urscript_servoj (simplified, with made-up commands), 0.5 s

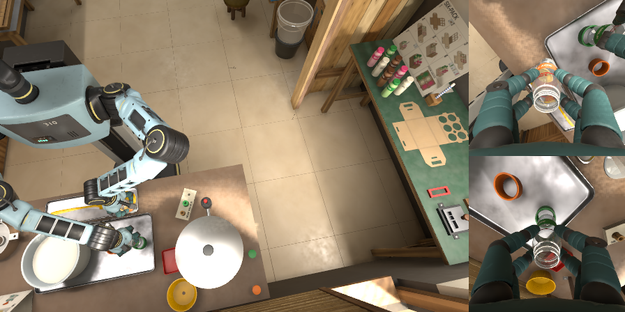R joints 88 -18 -117 50 -74 69 115, 473 120 146, 0 0 -100, -64 77 0, 18, tips 19 -17 130, 19 17 131, -19 17 131, -19 -18 131. L joints 114 38 -129 130 -91 60 56, 338 126 195, 0 0 -100, 86 -51 0, 18, tips 19 17 131, 19 -18 131, -19 -18 131, -19 17 131. Torso joints 763. Base. Camera 593 510 1192, -35 7 -93, 19 98 0
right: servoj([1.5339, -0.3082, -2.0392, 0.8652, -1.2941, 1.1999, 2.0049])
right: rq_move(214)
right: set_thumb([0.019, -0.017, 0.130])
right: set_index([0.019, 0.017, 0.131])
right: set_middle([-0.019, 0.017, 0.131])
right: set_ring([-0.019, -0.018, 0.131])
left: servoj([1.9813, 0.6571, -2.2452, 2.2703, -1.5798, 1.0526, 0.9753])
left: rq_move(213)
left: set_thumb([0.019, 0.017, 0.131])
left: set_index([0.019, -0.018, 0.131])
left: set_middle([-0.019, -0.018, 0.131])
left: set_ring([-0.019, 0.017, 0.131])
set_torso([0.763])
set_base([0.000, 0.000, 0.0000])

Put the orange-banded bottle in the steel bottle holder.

right: servoj([1.4496, -0.3435, -2.0711, 0.7621, -1.3114, 1.1715, 1.9568])
right: rq_move(249)
right: set_thumb([0.018, -0.007, 0.127])
right: set_index([0.020, -0.002, 0.123])
right: set_middle([-0.018, -0.002, 0.124])
right: set_ring([-0.018, 0.003, 0.122])
left: rq_move(246)
left: set_thumb([0.019, 0.005, 0.126])
left: set_index([0.020, 0.001, 0.123])
left: set_middle([-0.018, 0.001, 0.123])
left: set_ring([-0.018, -0.003, 0.122])
set_base([0.000, 0.000, 0.0001])
